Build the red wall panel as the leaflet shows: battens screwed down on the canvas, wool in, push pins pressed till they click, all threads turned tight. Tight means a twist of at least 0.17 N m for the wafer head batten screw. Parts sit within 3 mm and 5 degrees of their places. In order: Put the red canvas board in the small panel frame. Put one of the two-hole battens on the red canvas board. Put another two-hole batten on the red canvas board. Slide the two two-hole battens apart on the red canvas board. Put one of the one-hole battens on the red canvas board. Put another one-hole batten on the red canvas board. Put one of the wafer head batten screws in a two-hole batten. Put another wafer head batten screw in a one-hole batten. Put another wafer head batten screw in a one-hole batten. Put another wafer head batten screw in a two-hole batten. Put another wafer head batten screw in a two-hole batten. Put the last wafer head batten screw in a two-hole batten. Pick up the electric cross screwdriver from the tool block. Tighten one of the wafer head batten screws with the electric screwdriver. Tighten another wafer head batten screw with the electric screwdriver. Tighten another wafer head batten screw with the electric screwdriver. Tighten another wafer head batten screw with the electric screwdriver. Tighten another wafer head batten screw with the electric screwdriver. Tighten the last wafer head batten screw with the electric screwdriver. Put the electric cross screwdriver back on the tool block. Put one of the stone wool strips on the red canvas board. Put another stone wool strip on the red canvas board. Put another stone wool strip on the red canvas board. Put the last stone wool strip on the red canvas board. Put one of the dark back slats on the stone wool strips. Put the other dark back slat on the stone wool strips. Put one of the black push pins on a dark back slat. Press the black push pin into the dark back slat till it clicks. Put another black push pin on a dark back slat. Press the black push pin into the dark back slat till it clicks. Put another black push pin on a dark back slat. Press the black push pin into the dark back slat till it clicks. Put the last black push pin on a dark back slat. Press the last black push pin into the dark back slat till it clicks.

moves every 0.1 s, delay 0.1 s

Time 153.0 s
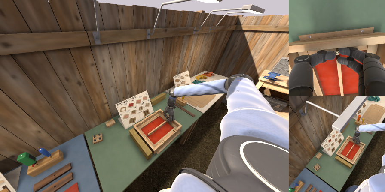C537 R565716425499600499549499413006t500485658i515514660m485513660e635569366

hold
hold
R499500498
R499502498
R499503499
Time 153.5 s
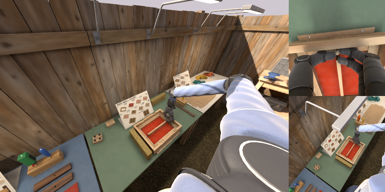C537 R565717425499600499549499413006t500485658i515514660m485513660e635570366

R499504499
R498504499
R499503498
R500501498
hold
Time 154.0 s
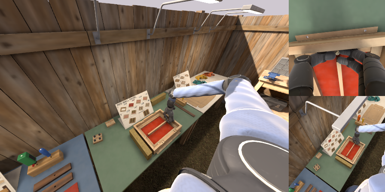C537 R565720425499600499549499413006t500485658i515514660m485513660e634571367

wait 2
Ri500499500
Rt500499500i500499500
Rt500498500i500502500m500502500
Rt500497500i500503500m500503500
R499498499t500496500i500505500m500505500
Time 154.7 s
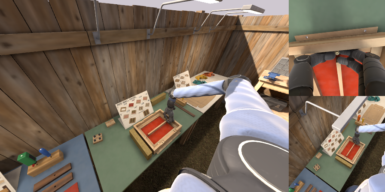C537 R565720425499600499549500413008t500484658i515515660m485513660e634571367

Rt500495500m500506500
hold
hold
hold
hold
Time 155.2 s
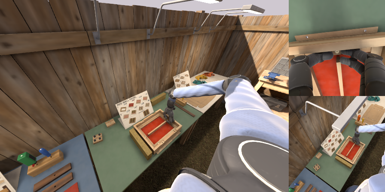C537 R565720425499600499549500413019t500479658i515520660m485520660e634571367

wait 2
R499491498
R497482497
R491472495
R483469493500502500500e499490502
R463477489499506500500e485495512
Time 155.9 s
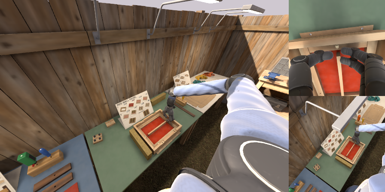C537 R560709423498600499547500412019t500479658i515520660m485520660e635567366

R444489486499509499500e471503521
R431496484500510499500e460508527
R430497482500511499500e460508525
R430497482500511500500e456509525
R431496481500511500500e454509524
